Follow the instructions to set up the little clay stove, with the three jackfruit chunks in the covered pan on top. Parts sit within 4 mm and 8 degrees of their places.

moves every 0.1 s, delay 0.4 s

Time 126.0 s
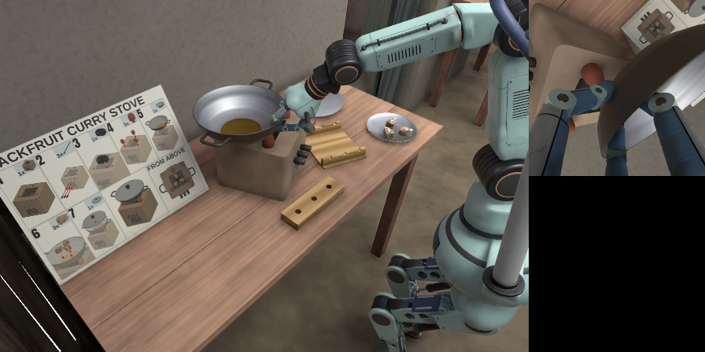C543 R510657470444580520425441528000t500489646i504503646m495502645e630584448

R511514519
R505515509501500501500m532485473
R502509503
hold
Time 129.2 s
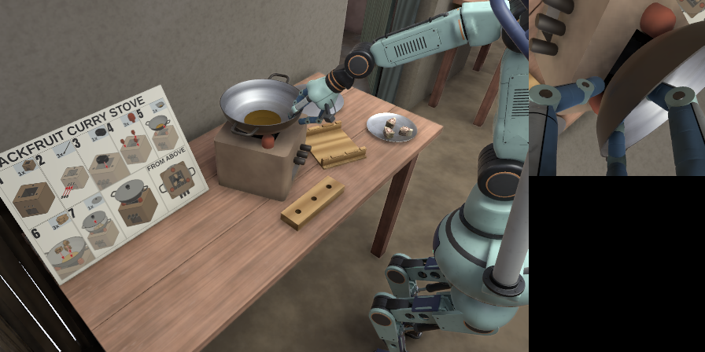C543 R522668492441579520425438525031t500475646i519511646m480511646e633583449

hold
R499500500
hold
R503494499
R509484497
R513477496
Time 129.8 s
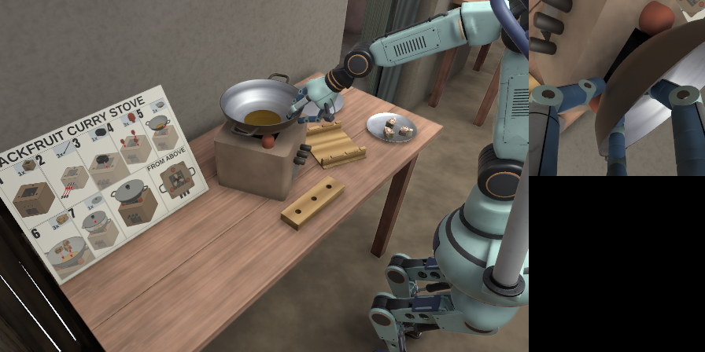C543 R522668492441578520425438525030t500478646i520512646m480511647e632583449

R514475495499501500500
R517480499498504500500t500492500i506504500m493504500
R525489505496508500500
R534499512495511499500
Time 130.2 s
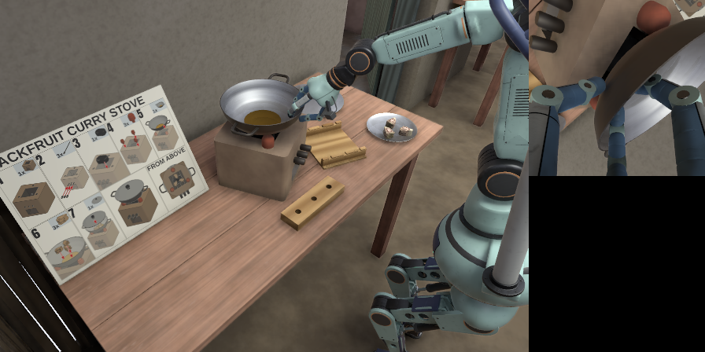C543 R524664491441578520425438525030t500478646i520512646m480511647e637582447

R541507518495513499500
R543512521494513499500
R544516522494513499500i501500500
R543518523495513499500
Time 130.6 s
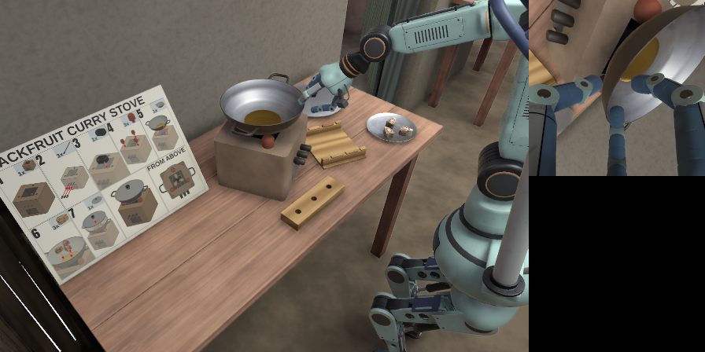C543 R534657492443579522428439534042t500471646i524514646m475514647e646581443

R542520523495513499500
R541521523495512499500
R541523523495513498500
R540524523495514498500
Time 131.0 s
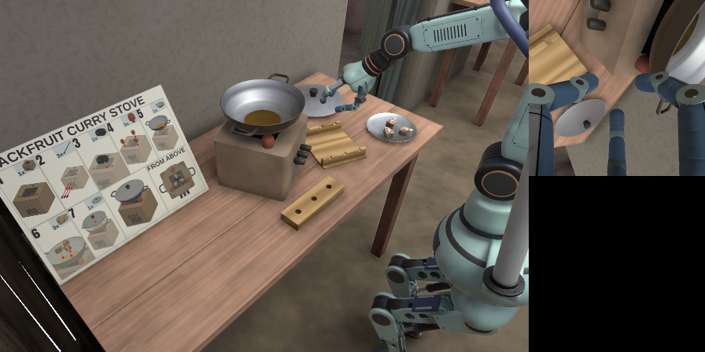C543 R553663501448582525436443552045t500470646i526515646m474515647e651581436

R539524524495513499500
R540525524495514499500
R540525524495514498500
R540524524494513498500
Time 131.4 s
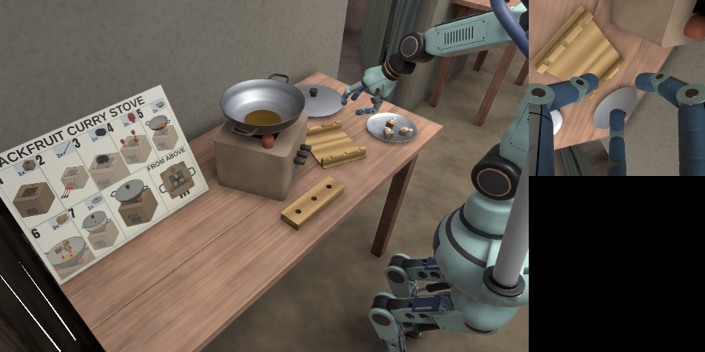C543 R571672511454584528447449568045t500470646i526515646m474515647e649581433

R541524524494513499500
R540523523495513499500
R541523523495513498500
R541523523495513498500
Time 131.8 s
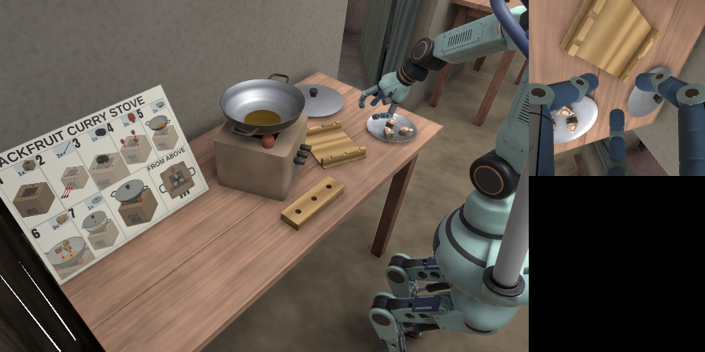C543 R589683522461587529462456581045t500470646i526515646m474515647e642581437

R541522523495513499500
R541522523495513499500
R541522523495513498500
R537523523495513498500
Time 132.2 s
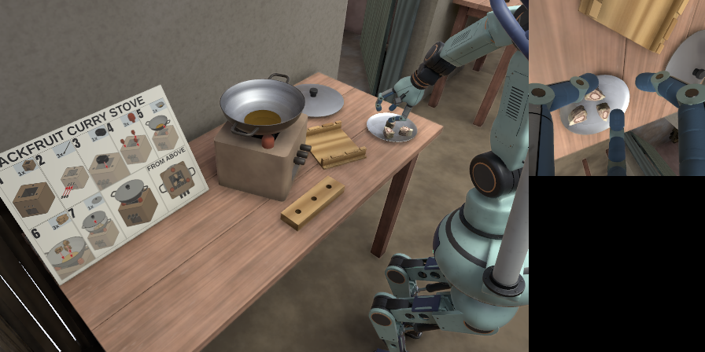C543 R607693532467590528478464591045t500470646i526515646m474515647e637582448

R531524521495513499500
R521522516496511499500
R509518509498507499500
R502512504499504499500
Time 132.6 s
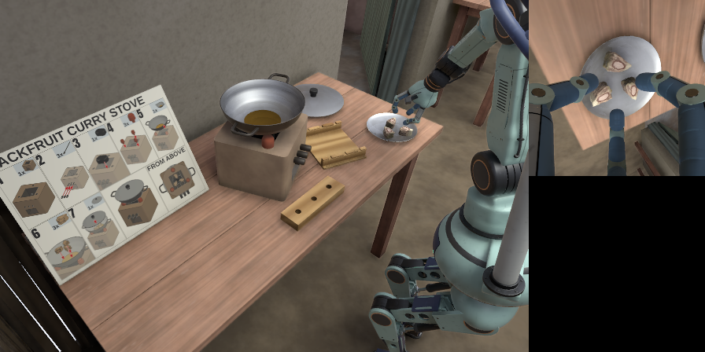C543 R623701540473592527494471595045t500470646i526515646m474515647e636584460

hold
hold
hold
R497510501500497500500
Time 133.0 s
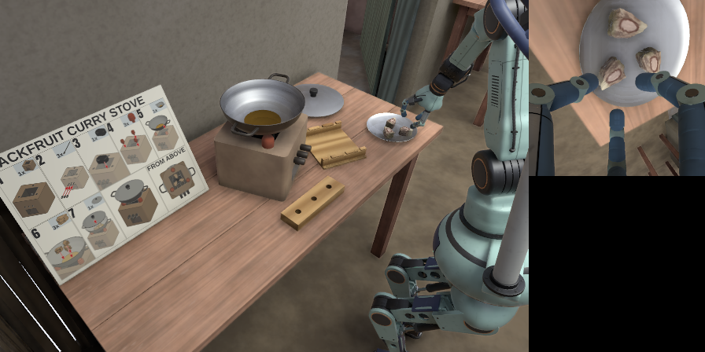C543 R633712548478594524509477597045t500470646i526515646m474515647e637589474

R495519503500494500500
R496520504500495500500
R497517503
R497514502501499500500
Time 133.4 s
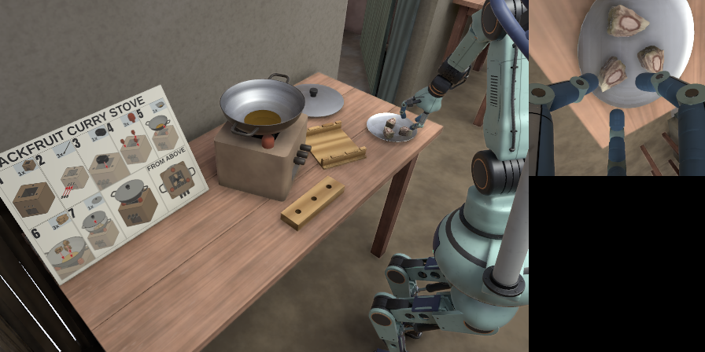C543 R632714548478595524508477597045t500470646i526515646m474515647e637589476

R497512502
R499507502
R500502501
hold
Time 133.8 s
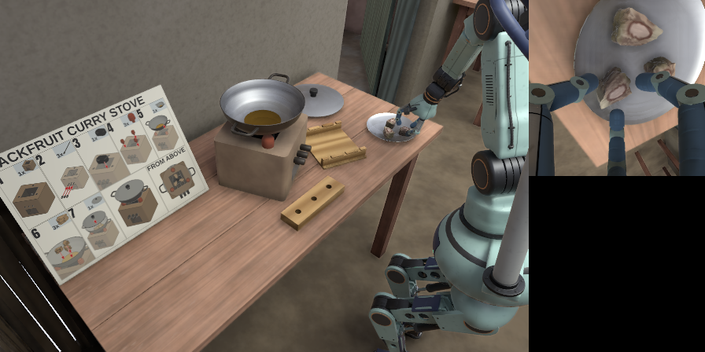C543 R630722549477594523503477597045t500470646i526515646m474515647e637593483

Rt500504500i496498500m504497500
hold
Rt500504500i496498500m504497500
Rt500504500i496498500m505498500
Rt500504500i496498500m505498500
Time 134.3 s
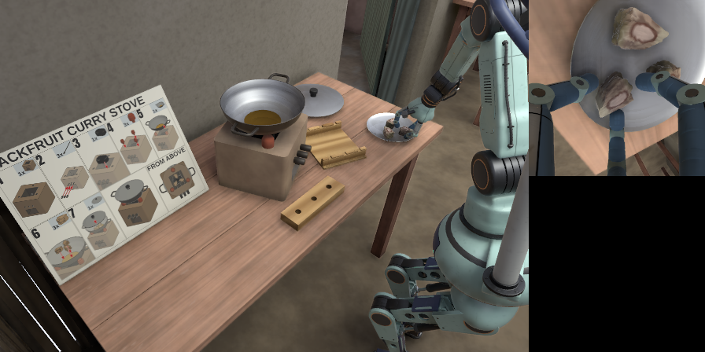C543 R630723550477594524503476597045t500470646i526515646m474515647e637594484

Rt500504500i496497500m505498500
Rt500504500i496497500m504497500
Rt500501500i498499499m502498499
Rt500504498i494497497m506496497
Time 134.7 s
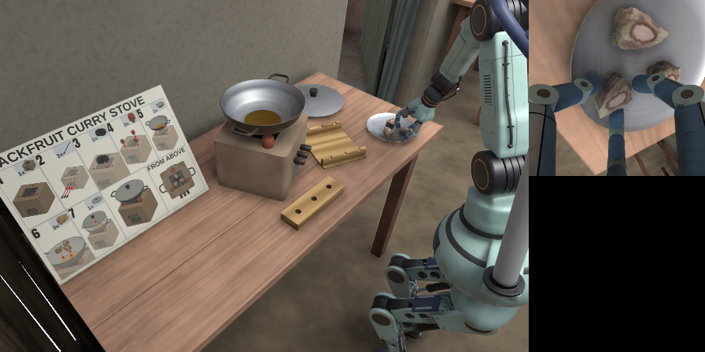C543 R630723550477594524503476597034t500475646i522513647m479512647e637594484

Rt500506497i491495495m509495495
Ri492495496m508495496
Ri493496497
hold
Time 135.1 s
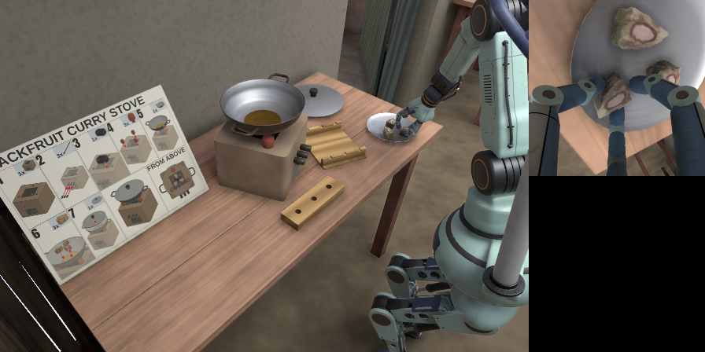C543 R630723550477594524503476597030t500477647i520512647m481511647e637594484

hold
R499488500
R495475499
R485467494500499500500
R473464491
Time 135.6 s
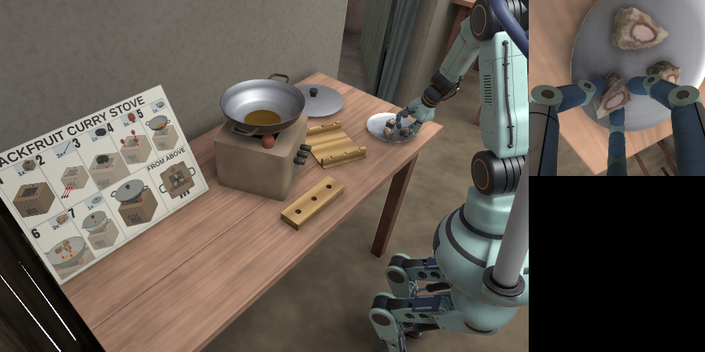C543 R630723550477594524503476597028t500478646i519511646m482511646e637594484

R464465488499498500500
R460469486
R458471486500498500500
R456472486
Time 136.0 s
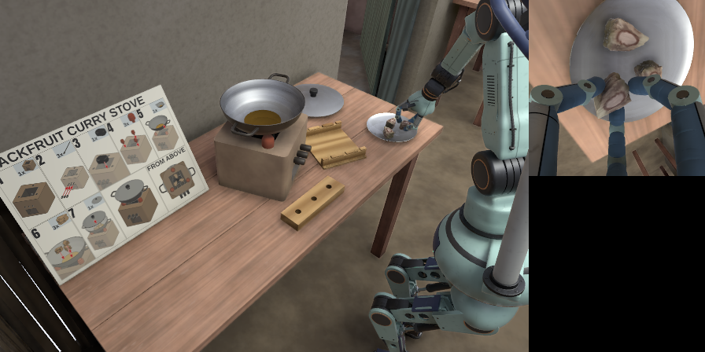C543 R626712548477594524503476597028t500478646i519511646m482511646e635588472

R456472486500499501500
R457472485499499501500
R457471486499498501500
R458471486
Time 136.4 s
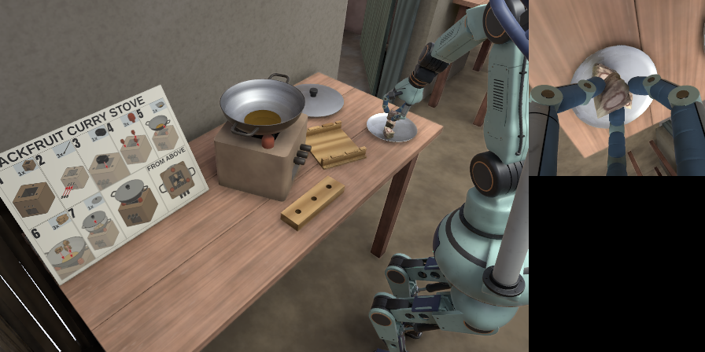C543 R608698542477595523500476597028t500478646i519511646m482511646e634585459

R458470486500498501500
R458469486
R459469486499499501500
R459468486499498501500
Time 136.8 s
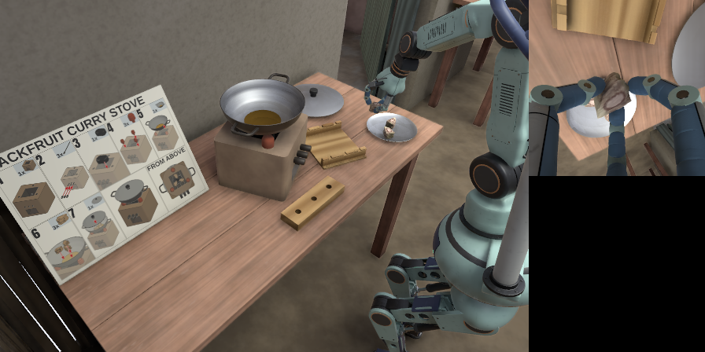C543 R589686536477595522498477597028t500478646i519511646m482511646e634583452

R460469486
R460469486499498501500
R458470486
R457472486500498500500
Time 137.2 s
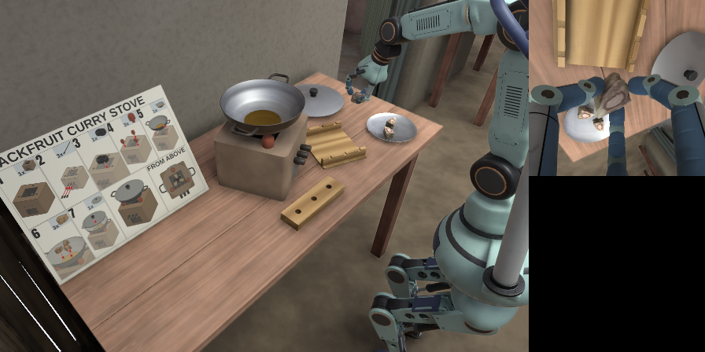C543 R571672530476595522496476597028t500478646i519511646m482511646e634583450

R455475485500498500500
R455479485500498501500
R452483484500498501500
R451488484499498501500t500506497i494497498m506495497
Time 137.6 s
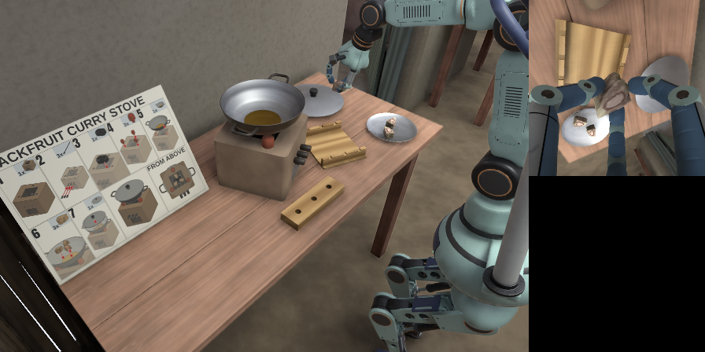C543 R555660525475595521495477597028t500478646i519511646m482511646e632584452

R450495484499498501500
R451501484500498501500
R451506483
R451512483500498500500
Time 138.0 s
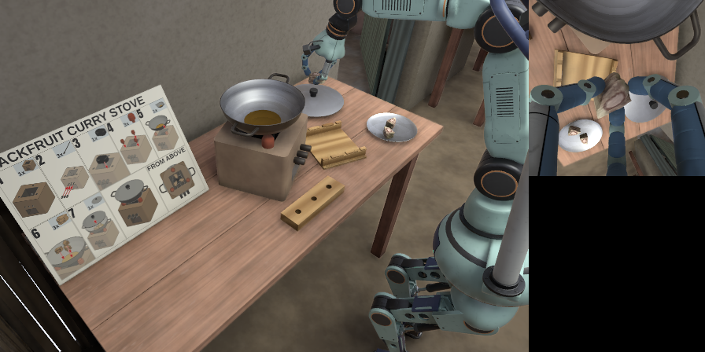C543 R535650518475595521492476597028t500478646i519511646m482511646e623587457

R453519485
R456525486500498501500
R463529488
R472530491500499501500
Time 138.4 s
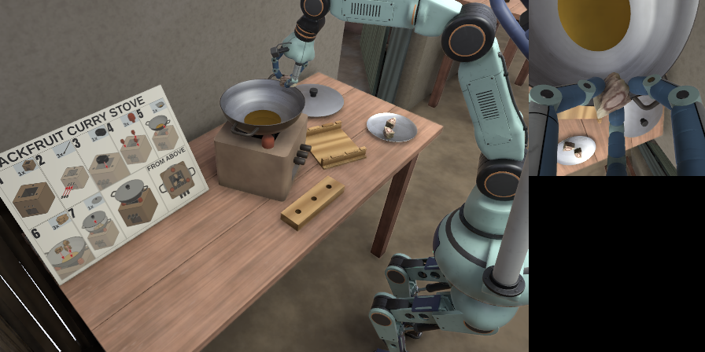C543 R510650510475595520490477597028t500478646i519511646m482510646e603598461

R484526495500499501500
R494519498
R500510500
hold
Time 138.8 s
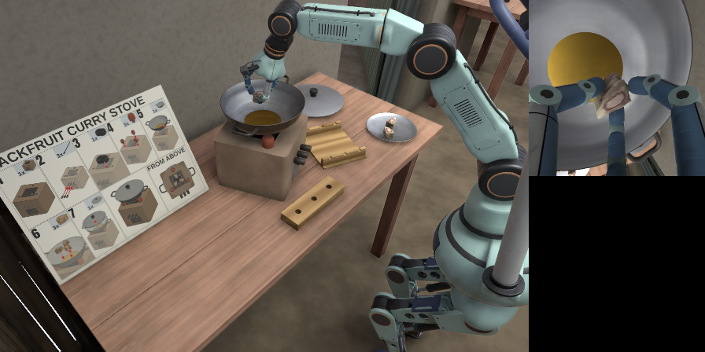C543 R492662504474595519487477596028t500478646i519511646m482510646e589609463

R500500500
hold
hold
R500502501
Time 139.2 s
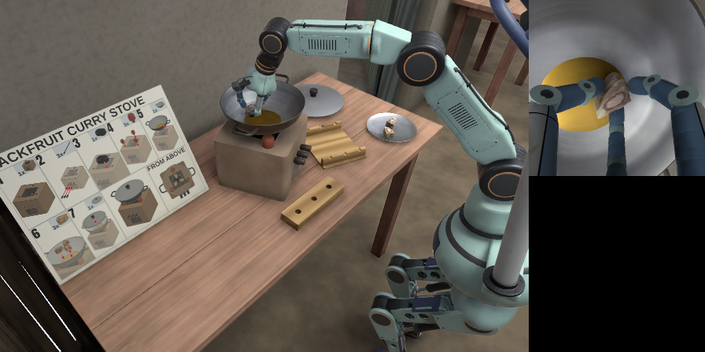C543 R490669503473594519487477596028t500478646i519511646m482510646e589609463

R500504502
R499505503500501500500
R499504503
R500504502
R500505501
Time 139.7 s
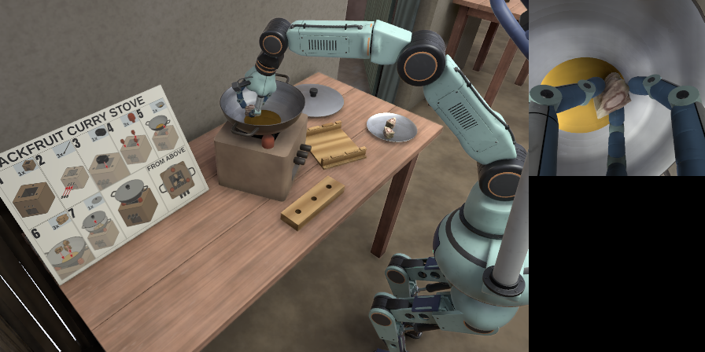C543 R489670503473594519487477596028t500478646i519511646m482510646e589610463

R500505500
R500505500
R500504500
R500504500
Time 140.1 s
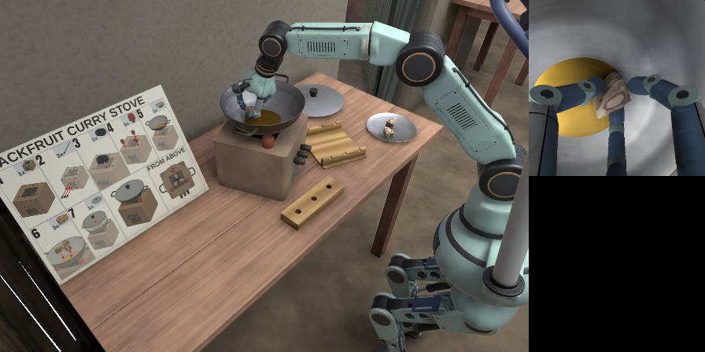C543 R489672504474594519488477596028t500478646i519511646m482510646e588610463

R500503500
R500500500
Rt500506498i494495497
hold
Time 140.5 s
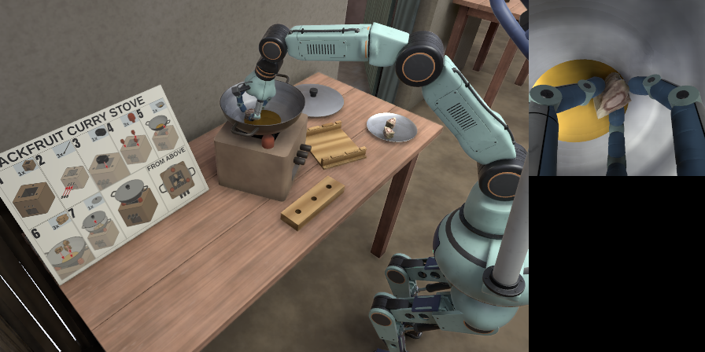C543 R489674504473594520488477596028t500478646i519511646m482510646e588610463

hold
hold
hold
Rt500505498i495497498m505496498
Rt500502499i498499499m502498499
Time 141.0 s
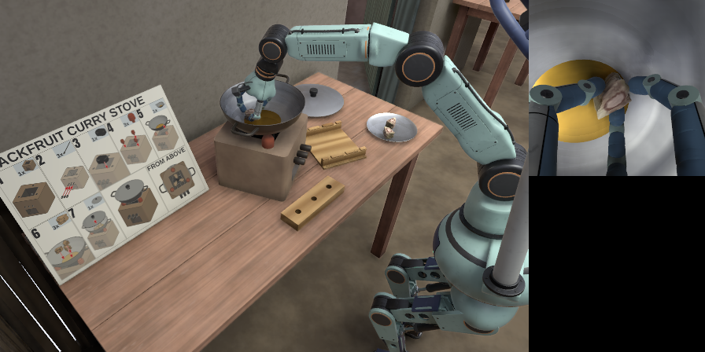C543 R489674504473594520488477596028t500478646i520511646m482510646e588610463

Rt500499500i501500500m499500500
Rt500497500i503501500m497502500
Rt500497500
Ri502501500
Ri501501500m497501500
Ri501501500m498501500
Ri501501500m498501500
Rt500499501
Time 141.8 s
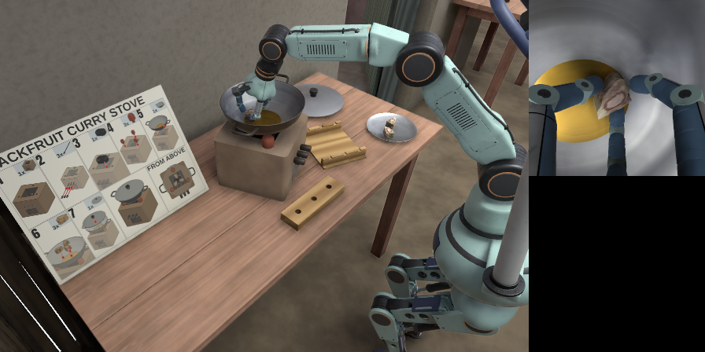C543 R489674504473594519487477596035t500474646i523512646m479512646e588610463

hold
R500498500i500501501
R500488500
R501476500500501500500t500497500i503502501m497502501
R510468504499504501500i503502500
R521467508497507502500
R534470513496509502500
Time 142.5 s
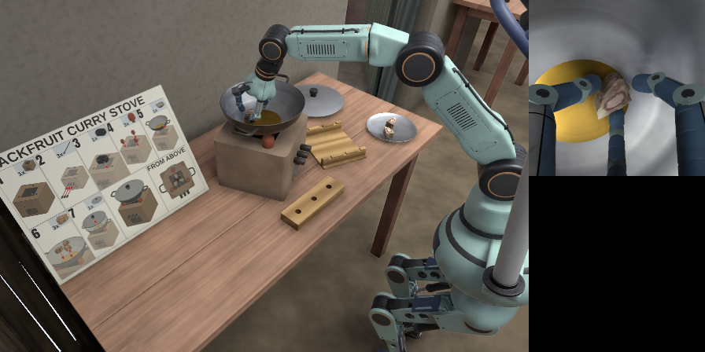C543 R489673504474594519487477596038t500473647i524513647m477513646e588610463

R543475518496509501500
R547481520497509501500
R549487520497510502500
R550493520496510502500
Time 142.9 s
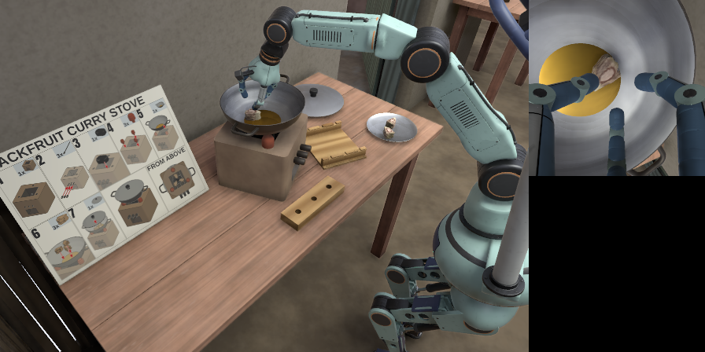C543 R496659506473594519495479598044t500470647i526515647m474515647e596603463

R551498521496509501500
R550503521497509501500
R550507521497509501500
R550512521497508501500
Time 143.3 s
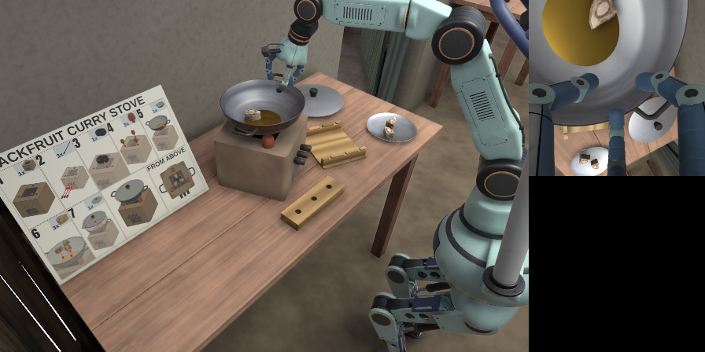C543 R517652515472594518510484598045t500470647i527515647m474515647e612593462

R549516521497508501500
R548519520497509501500
R547521520498508501500
R546524519498508501500
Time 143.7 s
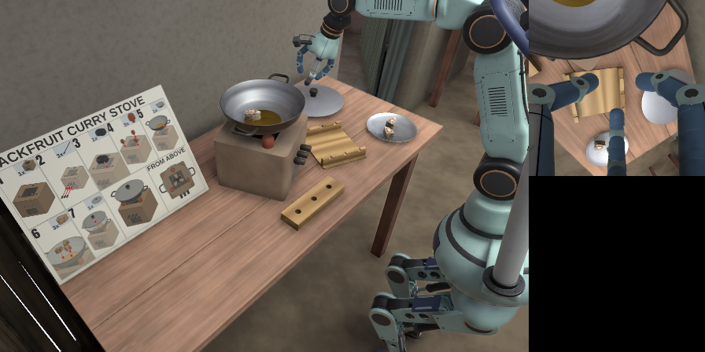C543 R539654524472595516523490597045t500470647i527515647m474515647e624587458

R545525519497508501500
R545526519497507500500
R544527519498507500500
R544528518498507501500
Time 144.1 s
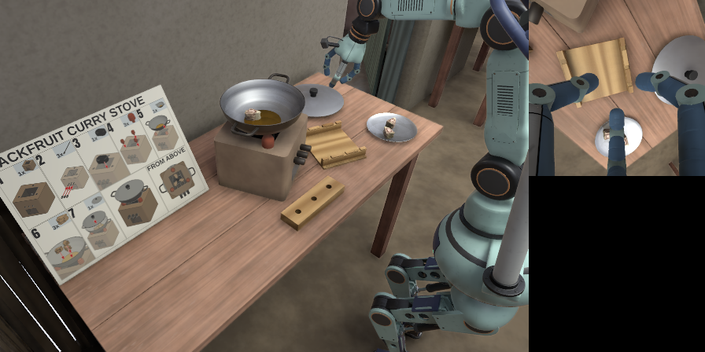C543 R560663533471595516535495594045t500470647i527515647m474515647e631585456

R544528518498507501500
R545528518498508500500
R544528518498507500500
R544528518498507501500
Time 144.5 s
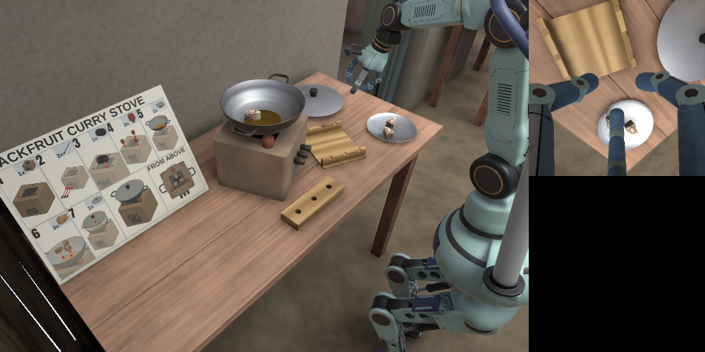C543 R580674541471595515545500589045t500470647i527515647m474515647e632585458

R544528518497507501500
R543529518497508501500
R542531518498508501500
R538532517498508501500
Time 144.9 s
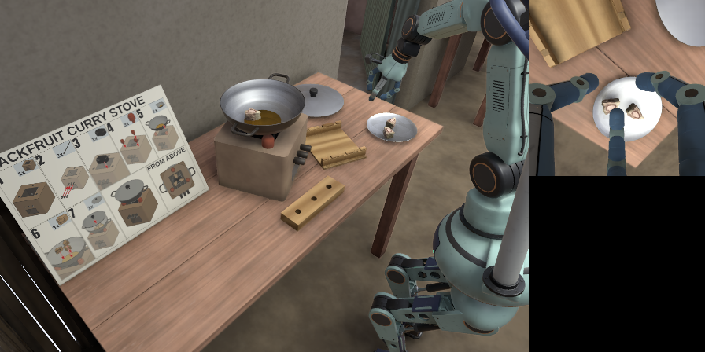C543 R599687549471595514555504584045t500470647i527515647m474515647e633587466

R531533515498507501500
R518528511498505500500
R506521506499504500500
R500511502
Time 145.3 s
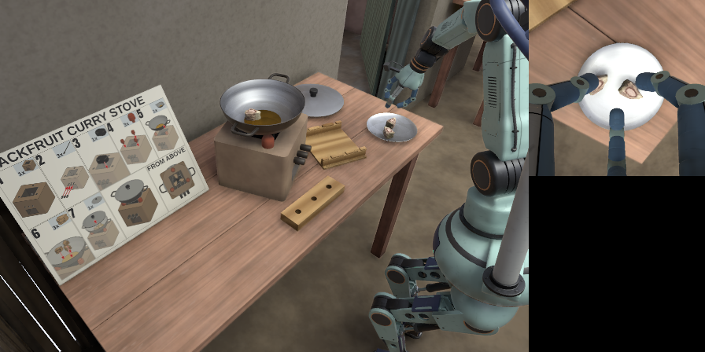C543 R618700557470594513564510576045t500470647i527515647m474515647e636591479

hold
hold
hold
R497510501
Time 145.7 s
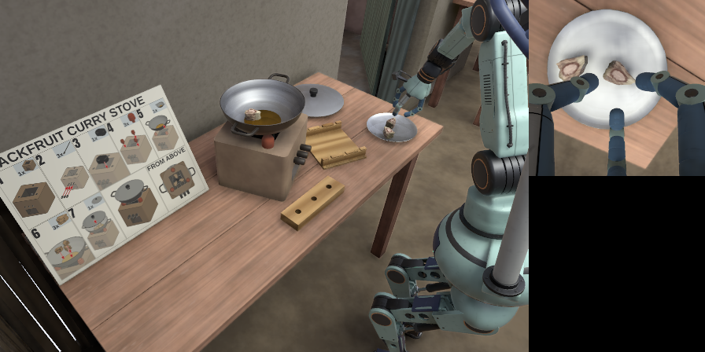C543 R624711561470594513569512571045t500470647i527515647m474515647e637595487

R494519503
R494520503
R496517502
R497514502
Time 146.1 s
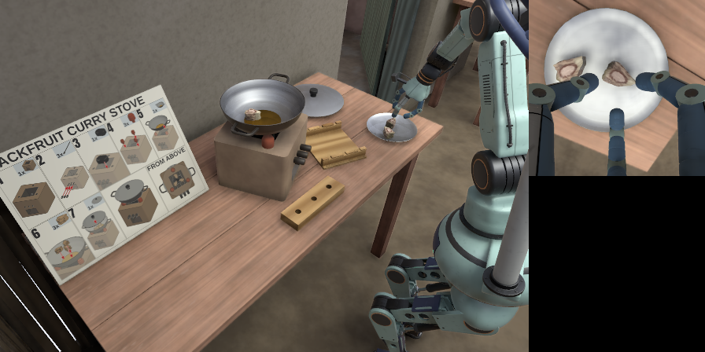C543 R624711561470594513569512571045t500470647i527515647m474515647e637595487

R497512502
R498507501500500499500
R499502500
hold
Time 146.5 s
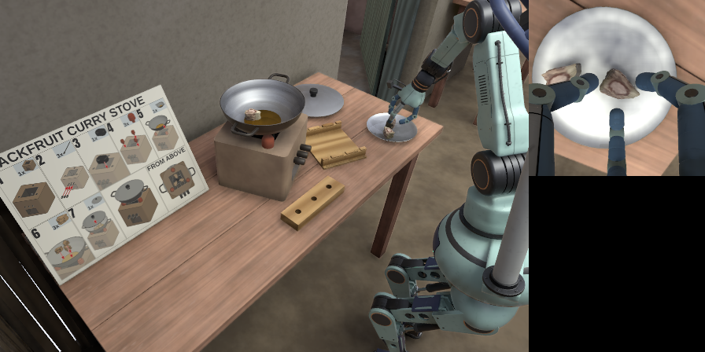C543 R622719562470594513569512571045t500470647i527515647m474515647e636599492

Rt500506500i495497500m505497500
hold
Ri495497500m505497500
Rt500506500i495497500m505497500
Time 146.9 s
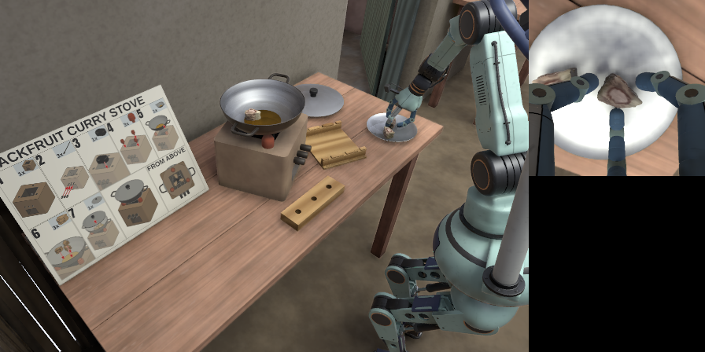C543 R621722562471595513569511571045t500470647i527515647m474515647e635600494

Rt500505500i495497500m505497500
Rt500506500i495497500m505497500
Rt500503499i497498498m504498498
Rt500506497i493496496m508495496
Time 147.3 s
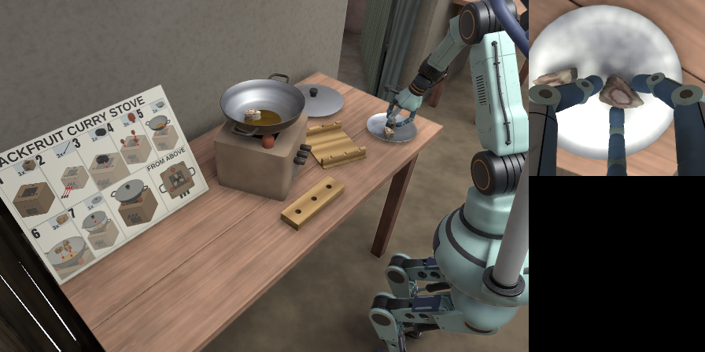C543 R621722562471595513569511571034t500476647i522513647m479512647e635600494

Rt500507496i490495495m510494495
Ri491495496
hold
hold
